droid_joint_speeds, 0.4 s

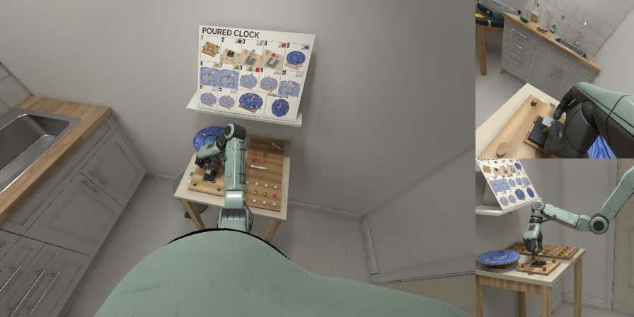R joints 18 27 83 39 -104 -63, 625 -36 74, -12 7 -99, 51 86 0, 6, tips 22 37 129, 24 71 131, 8 54 76, -13 51 67. Torso joints 710. Base. Head -17 53. Camera 102 -22 822, 58 -18 -80, -30 -96 0

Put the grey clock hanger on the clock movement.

[0.01, 0.01, -0.06, 0.02, 0.01, -0.02, 1.00, 0.000, 0.000, 0.000, 0.000, 0.000, 0.000, 0.000, 0.000, 0.000, 0.000, 0.000, 0.000, 0.000, 0.000, 0.000, 0.000, 0.00, 0.00]
